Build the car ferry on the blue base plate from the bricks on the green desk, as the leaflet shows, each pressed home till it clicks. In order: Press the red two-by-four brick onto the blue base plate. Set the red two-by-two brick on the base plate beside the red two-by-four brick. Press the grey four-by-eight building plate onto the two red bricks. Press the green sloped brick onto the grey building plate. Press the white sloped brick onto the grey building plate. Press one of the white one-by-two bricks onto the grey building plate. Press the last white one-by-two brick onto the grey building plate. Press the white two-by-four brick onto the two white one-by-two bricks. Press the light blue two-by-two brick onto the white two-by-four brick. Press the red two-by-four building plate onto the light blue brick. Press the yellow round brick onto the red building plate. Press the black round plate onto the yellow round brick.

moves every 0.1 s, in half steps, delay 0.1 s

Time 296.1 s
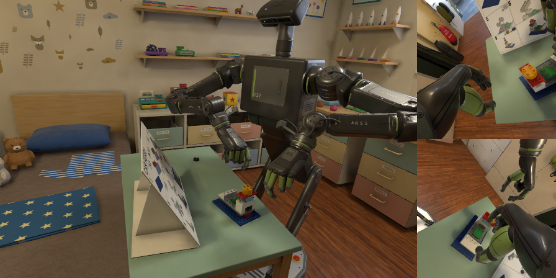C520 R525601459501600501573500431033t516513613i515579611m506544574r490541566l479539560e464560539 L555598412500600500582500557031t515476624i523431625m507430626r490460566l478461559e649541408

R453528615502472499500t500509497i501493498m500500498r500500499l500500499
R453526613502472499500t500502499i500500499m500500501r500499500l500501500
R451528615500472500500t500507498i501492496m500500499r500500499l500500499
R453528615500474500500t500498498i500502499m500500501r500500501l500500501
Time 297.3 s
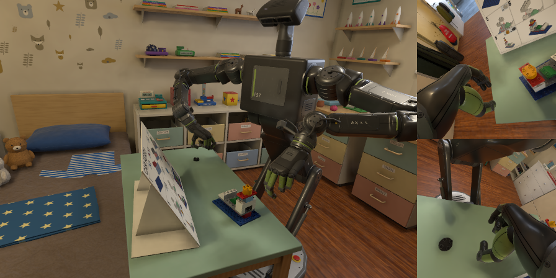C520 R496619529500600500598500482026t516518606i516576608m506544574r490540566l479539560e470542598 L555598412500600500582500557031t515476624i523431625m507430626r490460566l478461559e650541408

R477538555501486502500
R488526529
R495510510
hold
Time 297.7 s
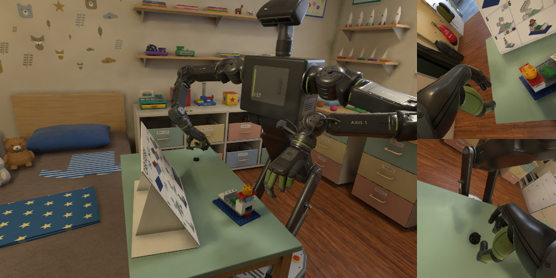C520 R491626542500600499600500492026t516518606i516576608m506544574r490540566l479539560e472539603 L555598413500600500582500557031t515476624i523431625m507430626r490460566l478461559e649541408

hold
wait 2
R501498498
R503498495
hold
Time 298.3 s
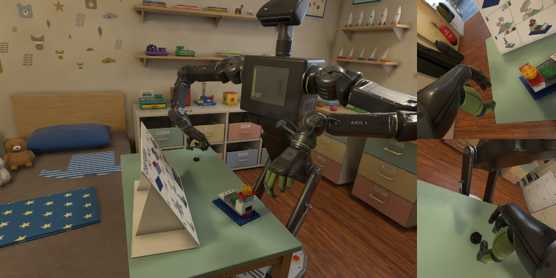C520 R491626542500600500600500492026t516518606i516576608m506544574r490540566l479539560e472539603 L555598413500600500582500557031t515476624i523431625m507430626r490460566l478461559e649541408

hold
hold
R494526502
R490550501
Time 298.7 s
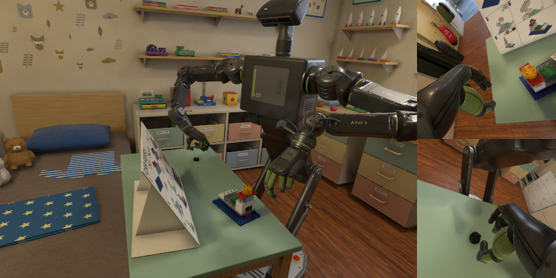C520 R491626542499600500600501492026t516518606i516576608m506544574r490540566l479539560e472539602 L555598412500600500582500557031t515476624i523431625m507430626r490460566l478461559e649541408

R492550500
R498538501
R500528500e494512487
R502522499
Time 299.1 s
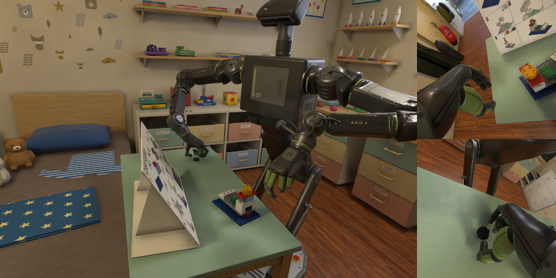C520 R489636542500600500600500492026t516518606i516576608m506544574r490540566l479539560e471545599 L555598412500600500582500557031t515476624i523431625m507430626r490460566l478461559e649541408

R500514500500500500500
R502508501
hold
Rt501505500i500496501
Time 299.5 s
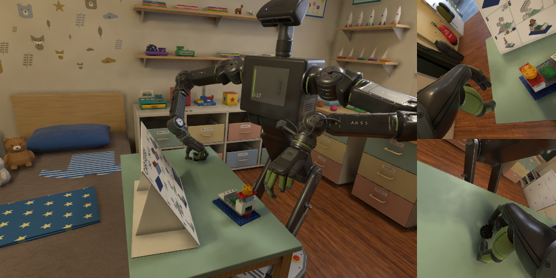C520 R489640542500600500600500492026t516518606i516575607m506544574r490540566l479539560e470546598 L555598412500600500582500557031t515476624i523431625m507430626r490460566l478461559e649541408

hold
Ri500495501
R498504501i501495501
hold
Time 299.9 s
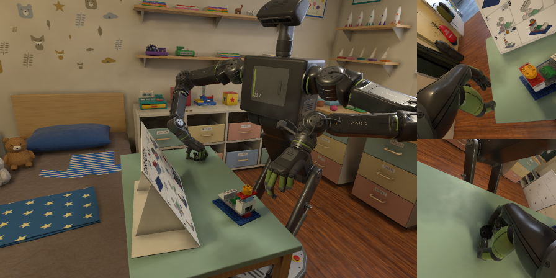C520 R490640542500600500600500492020t516523606i517571607m506544574r490540566l479539560e470546598 L555598412500600500582500557031t515476624i523431625m507430626r490460566l478461559e649541408

Ri500496500
Rt500503500i500496500
Ri500496501
Rt500501500i500499500l500500499
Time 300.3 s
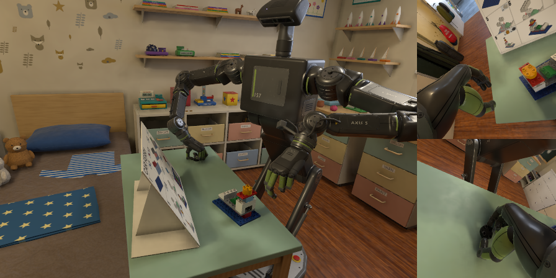C520 R489640542500600500600500492017t517524606i517567607m506544574r490540566l479539560e470546597 L555598412500600500582500557031t515476624i523431625m507430626r490460566l478461559e649541408

Rt500504499i500497499m500500498r500500497l500500498
Rt501507498i501494498m500500497l501500497
Rm500500497r500500497
Rt501507498i501492498m500500497r500500497l501501497
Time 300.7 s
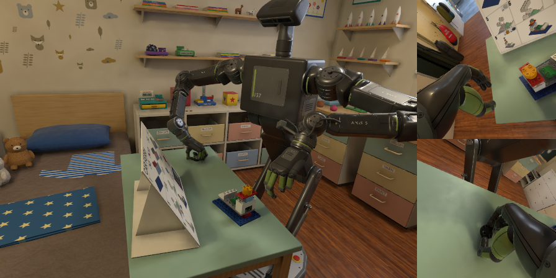C520 R489640542500600500600500492015t517525606i517567607m506544572r490540564l479539557e470546597 L555598412500600500582500557031t515476624i523431625m507430626r490460566l478461559e649541408

R499498502m500500497r500500497
R499494502m500500497r500500497l500500498
R501486502m500500497r500500497l500500498
R502480499
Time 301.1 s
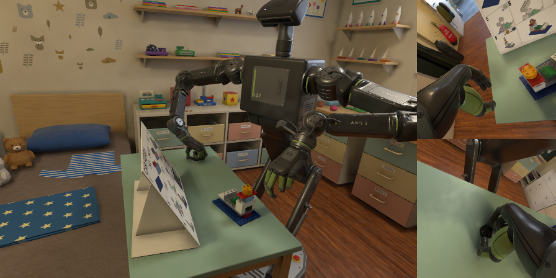C520 R489639542500600500600500492015t517525606i517567607m506544568r490540560l479540555e470546598 L555598412500600500582500557031t515476624i523431625m507430626r490460566l478461559e649541408

R500476500m500500497r500501497l500501498
R500472500
R500464500m500500497l500501498
R502462499m500501498r499501499
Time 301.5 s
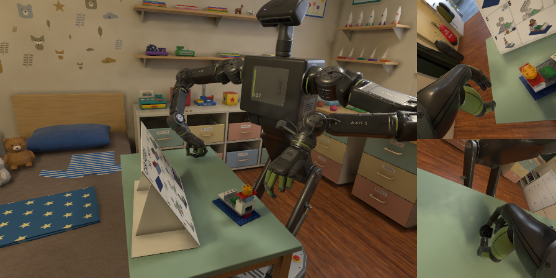C520 R489632542500600500600500492015t518526606i517567607m506544564r490541557l478541552e471542600 L555598412500600500582500557031t515476624i523431625m507430626r490460566l478461559e649541408

R501476502
hold
Rr500502499
hold
R505496494
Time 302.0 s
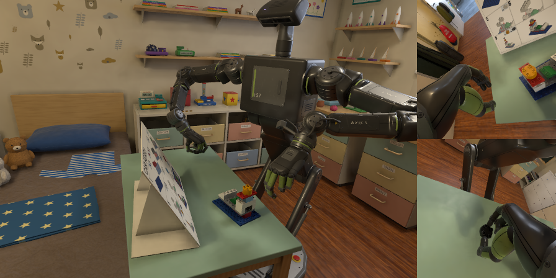C520 R489630542500600500600500492016t518526606i517567607m506545563r490543556l478541551e471541601 L555598412500600500582500557031t515476624i523431625m507430626r490460566l478461559e649541408

R515480466500508500500
R528466435498516499500
R540462411498522499500
R546466398500526500500
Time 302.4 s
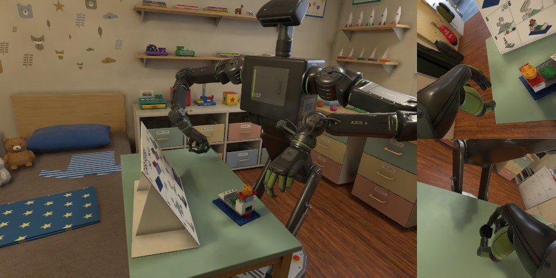C520 R493625533500600499599500484016t518526606i517567607m506545563r490543556l478541551e470542599 L555598413500600500582500557031t515476624i523431625m507430626r490460566l478461559e649541408

R547470394498526501500
R547470394498526499500e478536434
R547470394498528499500e478532427
R547470394498528501500
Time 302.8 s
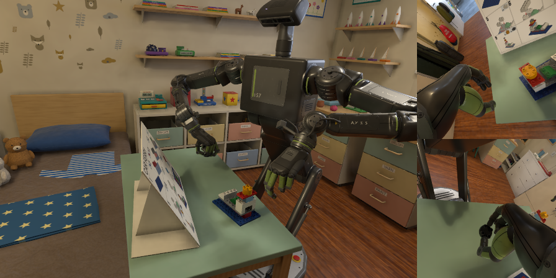C520 R505618506500600498593499463015t518526607i517567607m506545563r490543556l478541551e464552583 L555598412500600500582500557031t515476624i523431625m507430626r490460566l478461559e649541408

R546470396498526499500
R546468396496526499500
R548468396496528501500
R548470396498528501500t499506498
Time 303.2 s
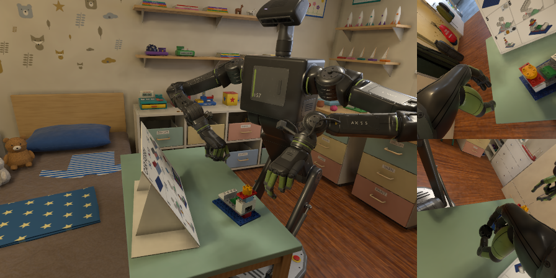C520 R513612485500600497585498447015t518526607i517567607m506545563r490543556l478541551e462558568 L555598412500600500582500557031t515476624i523431625m507430626r490460566l478461559e649541408

R546470396498526501500
R546470396496526501500
R548472396496528501500
R550474395496528501500
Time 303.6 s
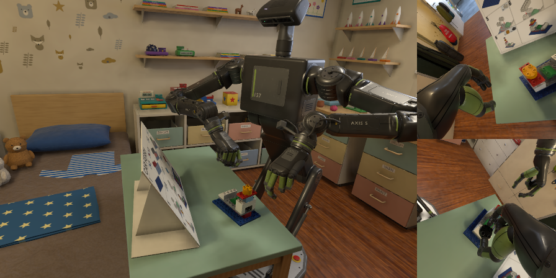C520 R525605459499600496571498429015t517526607i517567607m506545563r490543556l478541551e466565539 L555598412500600500582500557031t515476624i523431625m507430626r490460566l478461559e649541408

R548478397496528501500
R547484400496526501500e547504400
R541500414496522501500
R530514434498518501500
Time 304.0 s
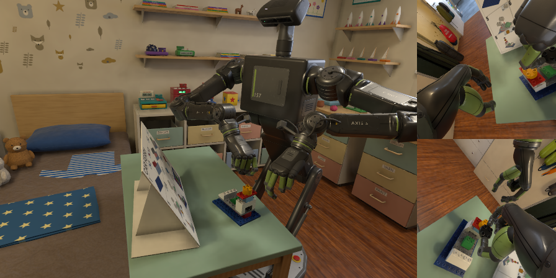C520 R535603437497600494557497418015t517526607i517567607m506545563r490543556l478541551e476566518 L555598412500600500582500557031t515476624i523431625m507430626r490460566l478461559e649541408

R517524466498510501500
R502528493
R497518505
R497506505
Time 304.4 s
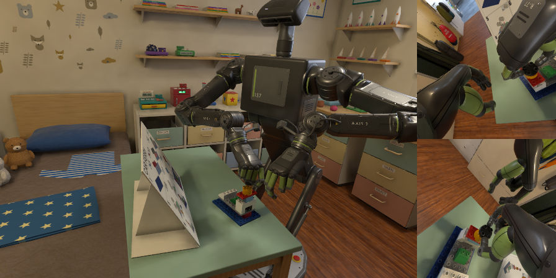C520 R537607432497600494553497415015t517526607i517567607m506545563r490543556l478541551e480569515 L555598412500600500582500557031t515476624i523431625m507430626r490460566l478461559e649541408

hold
hold
hold
hold
R499498504
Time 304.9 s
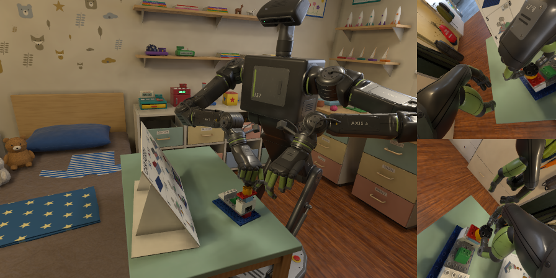C520 R537608432497600494553496415015t517526607i517567607m506545563r490543556l478541551e480569515 L555598412500600500582500557031t515476624i523431625m507430626r490460566l478461559e649541408

hold
R499498504
hold
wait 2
R497500497507504502500
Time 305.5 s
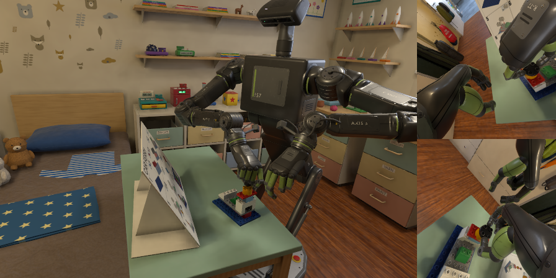C520 R537608432497600494553496415015t517526607i517567607m506545563r490543556l478541551e479569516 L555598412500600500582500557031t515476624i523431625m507430626r490460566l478461559e649541408

R493500492511506503500
R496500493509504503500
R499502498507502502500
hold
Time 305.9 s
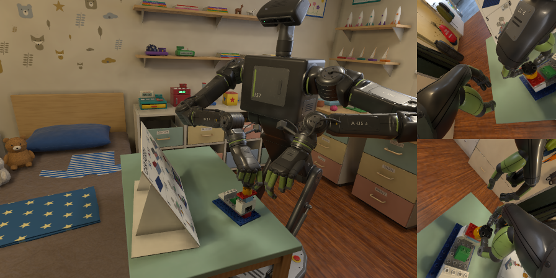C520 R536608431495600500550502414015t517526607i517567607m506545563r490543556l478541551e481568512 L555598412500600500582500557031t515476624i523431625m507430626r490460566l478461559e649541408

hold
hold
R499500502502500501500
R501500502507498502500
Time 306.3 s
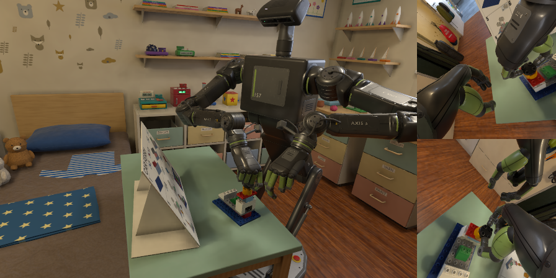C520 R536609431495600502550504414015t517526607i517567607m506545563r490543556l478541551e481567512 L555598412500600500582500557031t515476624i523431625m507430626r490460566l478461559e649541408

R500500500
R500502500
R501502502
R499502504
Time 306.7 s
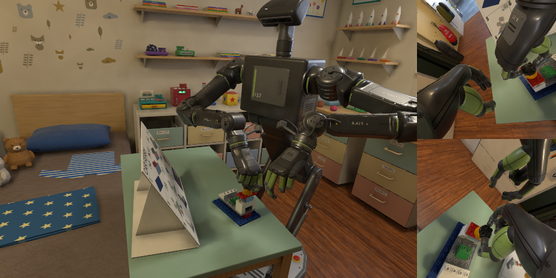C520 R536609431494600505551507414015t516525607i517567607m506545563r490543556l478541551e482567510 L555598412500600500582500557031t515476624i523431625m507430626r490460566l478461559e649541408

R499504502
hold
R501504502
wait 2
Rt500504499i500496499
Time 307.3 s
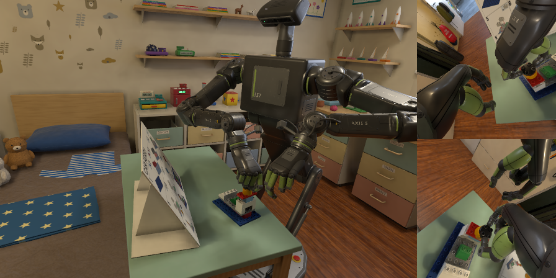C520 R536610431494600504551507414016t516525607i517567607m506545563r490543556l478541551e482567510 L555598412500600500582500557031t515476624i523431625m507430626r490460566l478461559e649541408

Rt500500501i500499500
Rt500498500i500502500
Rt499496500i499504500
hold
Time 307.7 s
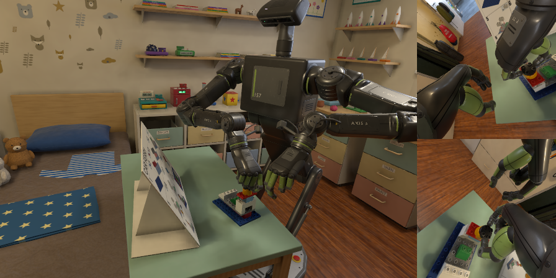C520 R536610431494600505551507414017t516524607i517568607m506545563r490543556l478541551e482567510 L555598412500600500582500557031t515476624i523431625m507430626r490460566l478461559e649541408

hold
Rt501500500i500501500m500499503r500498502l500499501
Ri500501500m500499507r500499504l500499503
R499494502497500497500m500498507r500497504l501497504
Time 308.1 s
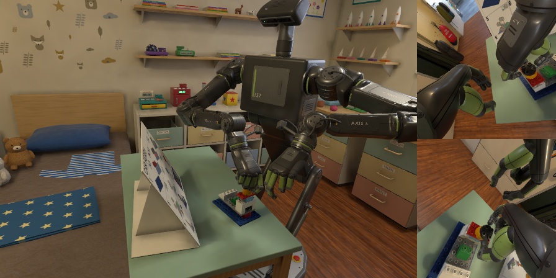C520 R536610431494600505551507414021t516522607i517571608m506544566r490542558l478540552e482567510 L555598412500600500582500557031t515476624i523431625m507430626r490460566l478461559e649541408

R497486505493500490500m500500506r500499506l501499505
R497482505491500490500m500500504r500500504
R499480504494500495500m500501503r500500504l500500502
R501484502r500500502l500500502
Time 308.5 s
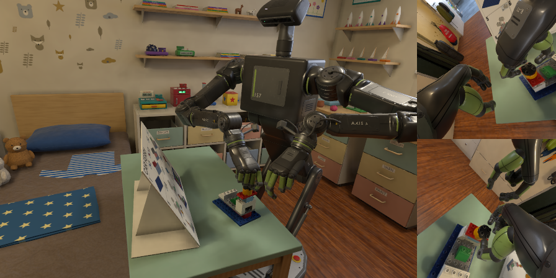C520 R535607431499600500551500414021t516522607i517572608m506543573r490541564l479539557e480568513 L555598412500600500582500557031t515476624i523431625m507430626r490460566l478461559e649541408

Rm500500501r500500502
Rl500500502
Rt501506499i501494500
Rt501512499i501488500
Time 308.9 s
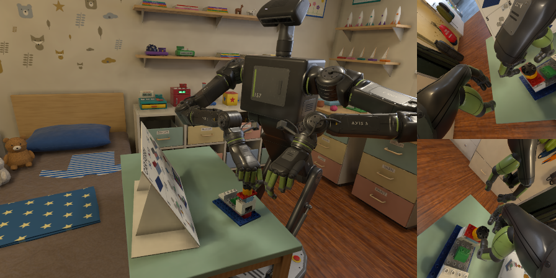C520 R535607431499600500551500414021t516522607i517571608m506543574r490541565l478539559e480568513 L555598412500600500582500557031t515476624i523431625m507430626r490460566l478461559e649541408

Ri501489500
Rt501507500i501495500
Ri500499500
Rt500498498i501494497m500500499r500500499l501500499
